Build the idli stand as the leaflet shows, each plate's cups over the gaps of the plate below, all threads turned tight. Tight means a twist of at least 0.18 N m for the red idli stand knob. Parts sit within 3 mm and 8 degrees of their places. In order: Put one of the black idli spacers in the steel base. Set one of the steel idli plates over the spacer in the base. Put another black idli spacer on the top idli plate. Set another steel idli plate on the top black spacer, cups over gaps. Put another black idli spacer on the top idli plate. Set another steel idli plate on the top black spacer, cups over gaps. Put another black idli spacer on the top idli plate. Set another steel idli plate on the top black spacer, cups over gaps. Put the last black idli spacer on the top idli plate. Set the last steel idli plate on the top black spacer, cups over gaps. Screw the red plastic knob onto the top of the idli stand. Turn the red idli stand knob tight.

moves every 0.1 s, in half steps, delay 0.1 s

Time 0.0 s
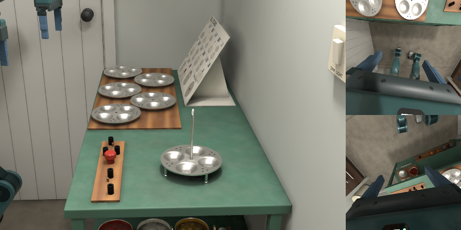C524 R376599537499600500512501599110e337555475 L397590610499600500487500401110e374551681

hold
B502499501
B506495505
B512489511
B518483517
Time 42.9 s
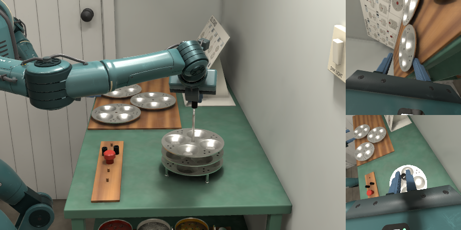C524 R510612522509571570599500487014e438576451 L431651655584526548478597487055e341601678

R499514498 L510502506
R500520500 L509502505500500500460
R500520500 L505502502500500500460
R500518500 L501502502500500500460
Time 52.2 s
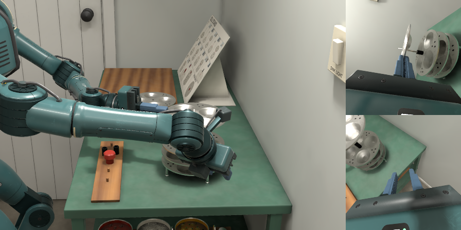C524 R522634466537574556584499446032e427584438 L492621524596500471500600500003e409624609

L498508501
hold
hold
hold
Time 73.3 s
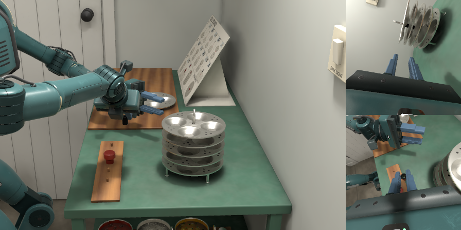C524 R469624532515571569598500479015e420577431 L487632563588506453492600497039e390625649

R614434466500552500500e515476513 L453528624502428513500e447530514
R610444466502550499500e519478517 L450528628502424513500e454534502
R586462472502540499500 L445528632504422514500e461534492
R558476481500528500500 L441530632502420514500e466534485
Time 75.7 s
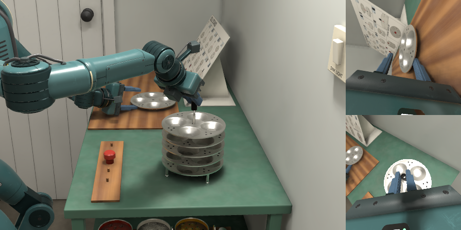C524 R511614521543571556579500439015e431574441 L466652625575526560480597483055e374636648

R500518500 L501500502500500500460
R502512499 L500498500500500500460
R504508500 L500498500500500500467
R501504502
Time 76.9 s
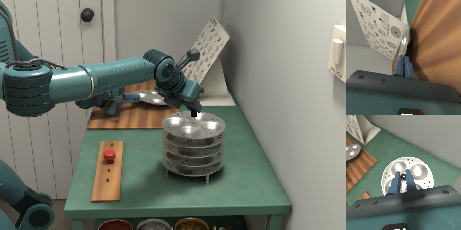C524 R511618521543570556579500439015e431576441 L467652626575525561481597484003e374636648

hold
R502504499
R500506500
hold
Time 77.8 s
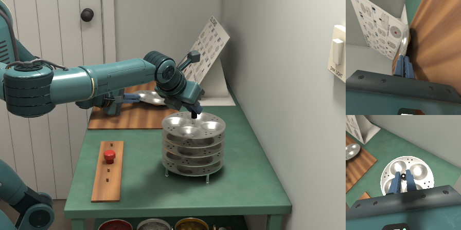C524 R511620521543571556579500439015e431576441 L467652626575525561481597484003e374636648

R500522500
R500518500
R500514500
hold
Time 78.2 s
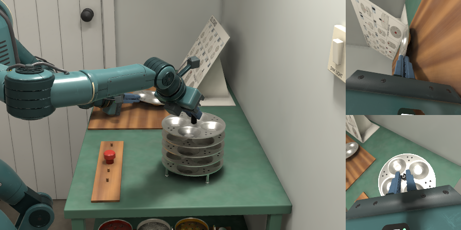C524 R511623521543571556579500439015e431577441 L467652626575525561481597484003e374636648

hold
R500504500500500500517 L500492500504500498500
L500480500507500492500
L502460499513500485500e507492506
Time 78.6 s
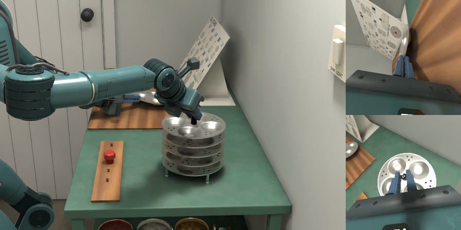C524 R511624521543571556579500439029e431578441 L467650626576523561482597486003e374636648

R499498498 L501444497518502478500e510488506
R496492495 L504434485519506475500e512490506
R492484488 L510430469515510480500e516490501
R486468476499502498500 L520424444509518487500
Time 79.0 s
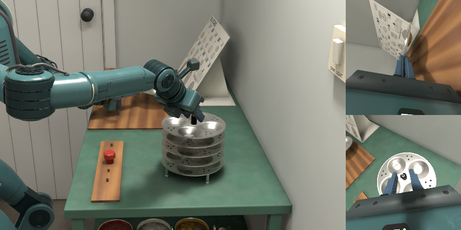C524 R511623521543571556579500439032e430577440 L467640624579505561496600497003e377634649

R486454460501504497500 L525422422506528493500
R498438444504508494500 L529426407503534496500
R517426432507514488500 L531432401501534497500
R532418423510518484500 L533440396500536500500e548484479
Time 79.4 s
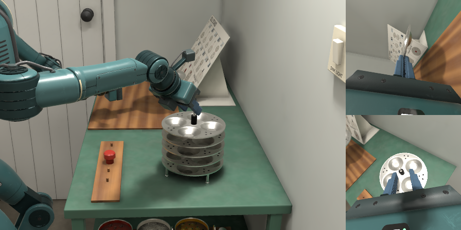C524 R510610510550567555575498434032e423575434 L473622605591500541500600500003e384632646

R545414417511522481500e469486477 L532446394500538500500e548480479
R550412414511524481500 L533454392502538499500e546480476
R550412414511524481500 L532460390502538499500e544482472
R549416417511524481500 L531468388500540500500e544480470
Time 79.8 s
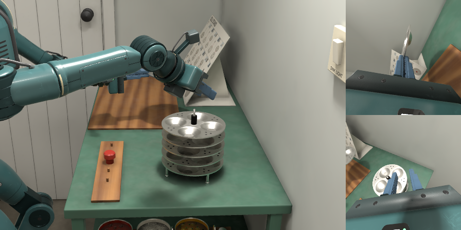C524 R520592492567555550563495422032e418572430 L480612582599500515500600500003e394628641

R544424424511522481500 L531474388500540500500
R532442443508516485500 L530480386500540500500
R522464463505510491500 L531484383500540500500
R510484484 L531490383500542500500e538474464
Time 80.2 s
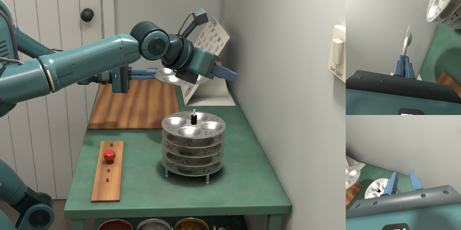C524 R527580481577545545553494416032e416572429 L486608561599500489500600500003e403624634

L530494386500542500500e538472464
R500500500 L527498390500540500500e537472460
L524500396500536500500e533476458
L520500420500528500500e523480465
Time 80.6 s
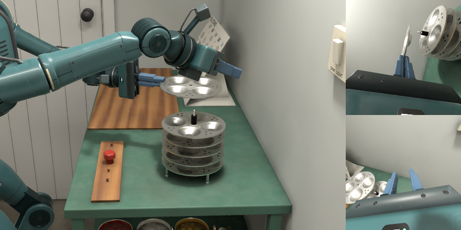C524 R528579479578544544552493415032e416571429 L492606537592500461500600500003e410618625

L513500447500520500500e515486475
L506500475e508492489
hold
hold
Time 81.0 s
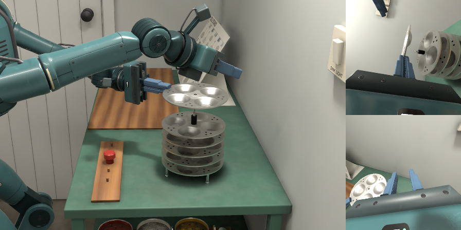C524 R528579479578545544552493415032e416572429 L494607528587500450500600501003e413616622

hold
L501500502497500499500
hold
L500512500
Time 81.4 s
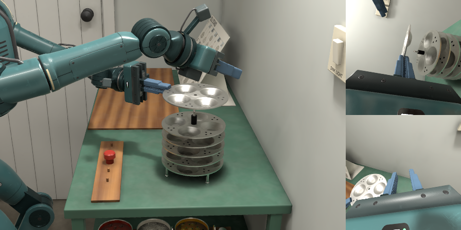C524 R528579479578544544552493415032e416572429 L494607528587500450500600500003e412616622

L496534500
L495546498500498500500
L497536499
L499520498
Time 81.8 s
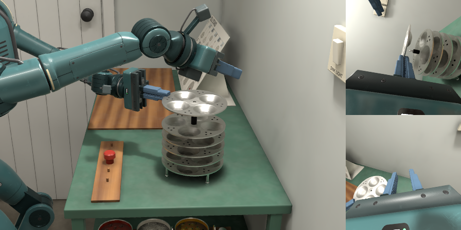C524 R528579479578544544552493415032e416572429 L493614528587500451500600500003e410621621

L500510500
L500508500
L500512500
L500518500
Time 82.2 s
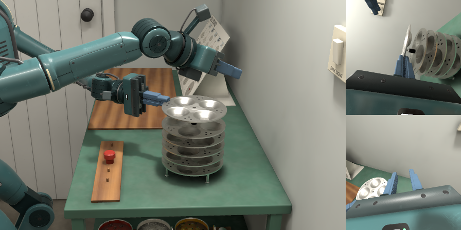C524 R528579479578544544552493415032e416572429 L493616528587500451500600500003e409623620

L501520502
L500516500
hold
hold
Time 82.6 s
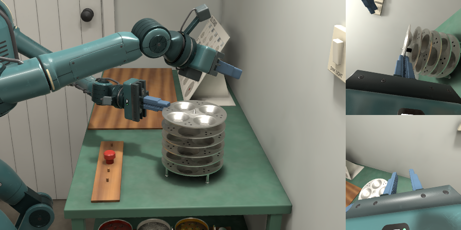C524 R528579479578545544552493415032e416572429 L493620528587500451500600500003e407625619

hold
L499500503
hold
L501502502
hold
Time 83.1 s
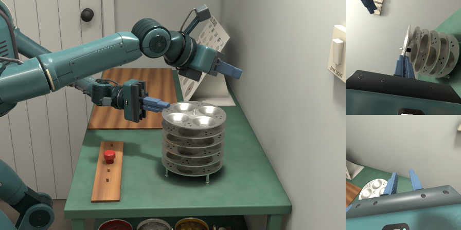C524 R528579479578544544552493415032e416572429 L493620528587500451500600500003e407625620

L500502500
L500502500
hold
hold
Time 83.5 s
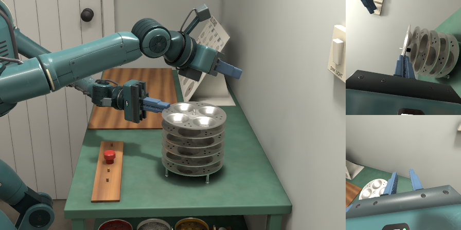C524 R528579479578544544552493415032e416572429 L493620528587500451500600499003e407625619

hold
L500502500500500500513
hold
hold
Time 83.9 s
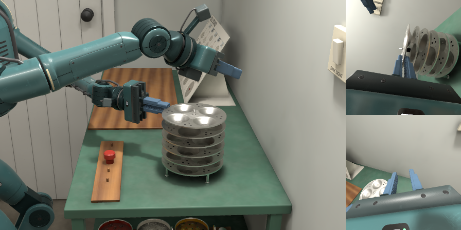C524 R528579479578544544552493415032e416572429 L493620528587500451500600500016e407626619

hold
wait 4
R484508512494494501516 L490500507
R464518526485484505500 L481498516
R434534547472470511500 L478494537500496500500
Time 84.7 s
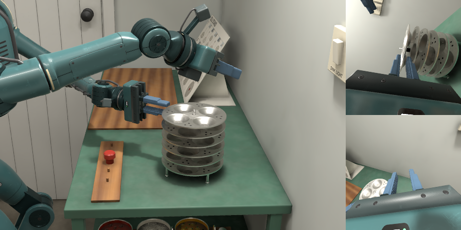C524 R526580481576546545555491417040e415572428 L492620529587500451500600500016e406626621

R410548563463458515500 L487488557499492498500
R394560570455452517500 L511482583499486498500
R388566573453448518500 L535474601498482496500e491482551
R390572572452448521500 L551468613498480496500
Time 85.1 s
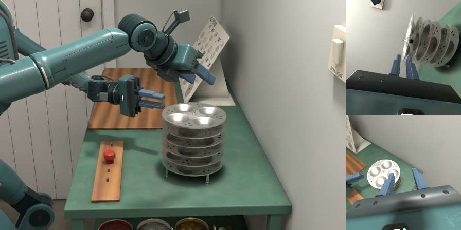C524 R507591493556566549578478441048e414572427 L492618542591499458501600499016e403625631

R391578569454450520500 L557468615498480496500
R394584566456452519500e524490517 L558468617498478496500
R399590561458454518500e532488525 L555470616497478495500
R405592556458456518500 L551470607497480495500
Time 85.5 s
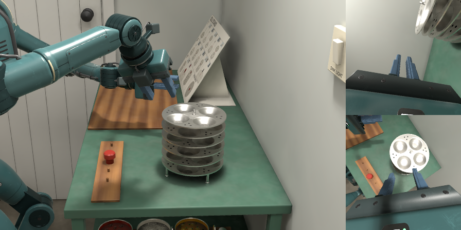C524 R484607507530587539595476480048e419570431 L503611566596496472504600499016e402620639

R409596555459456517500 L545474594498482496500
R414602552463458515500 L532480567497486499500
R419606548465462514500 L518490538497492499500
R425606542468466513500 L508496516500496500500
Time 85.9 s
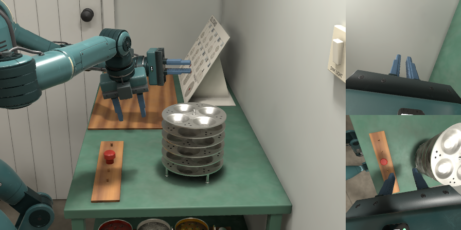C524 R463630519509598516598488519048e430571441 L512606584598493483506600497016e401618642

R434598538472470511500e554514567
R450576530479476508500
R469550519487484506500
R484524508493494503500
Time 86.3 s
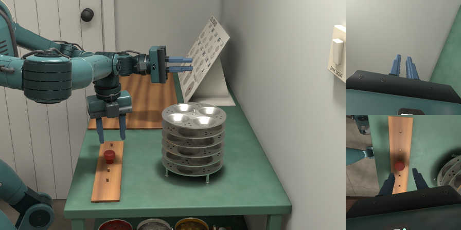C524 R452646525501600501593499537048e439574453 L512606585598493484506600498016e401618643

R495508503
R500500500500500500500
hold
hold
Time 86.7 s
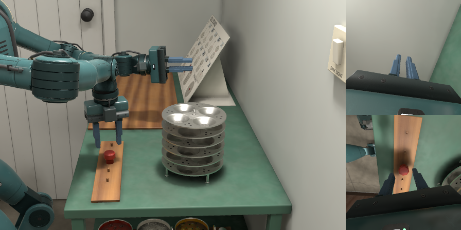C524 R452648525500600500593500538048e439574453 L512606584598493484506600498016e401618643

R500504500
R502512499500498500500
R504522498500496500500
R504528498500496500500
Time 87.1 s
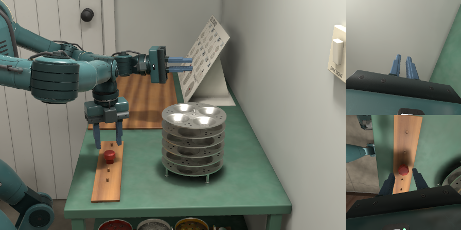C524 R452650525500600500592500539048e440575454 L512606584598494484506600498016e401618643

R501532497500496500500
R499532498
R500524500
R500514500
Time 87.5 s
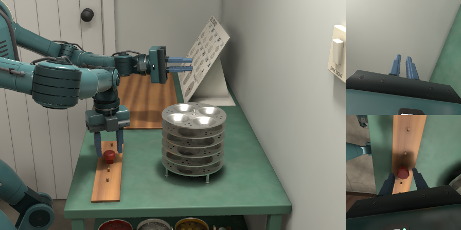C524 R452655525500600500591500540048e440578454 L512606584598494484506600498016e401618643

R502506499
hold
R500500500
R500500500500500500460
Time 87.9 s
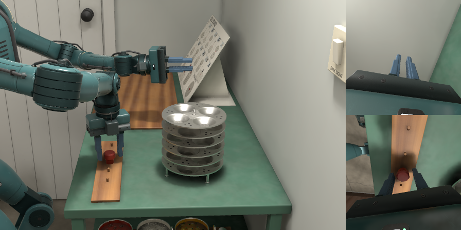C524 R452657525500600500592500540048e440579454 L512606584598493484506600498016e401618643

R500500500500500500460
R500500500500500500460
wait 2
R500500500500500500462
hold
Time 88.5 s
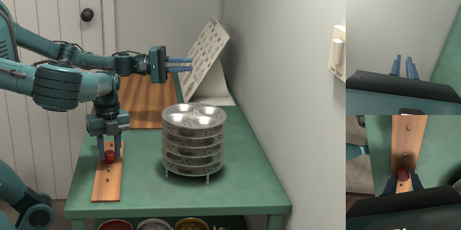C524 R452657525500600500591500540031e440579454 L512606584598493484506600498016e401618643

hold
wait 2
R500488500
R500474500
R506450499500498500500
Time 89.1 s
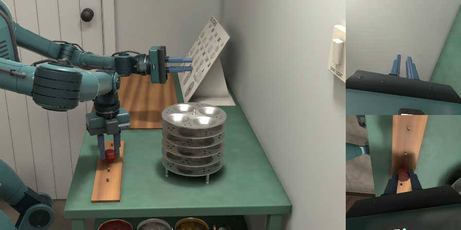C524 R452653525500600500591500540030e440578454 L512606584598493484506600498016e401618643

R516428497500496500500
R531406494500492500500
R544394490500490500500e491454491
R558390488500488500500e493450499
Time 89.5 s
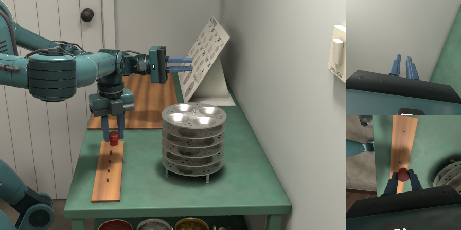C524 R458636524500600500589500545030e438570452 L512606584598494484506600498016e401618643

R566390486500484500500
R575396485500482500500
R583400483500480500500
R595414481500478500500
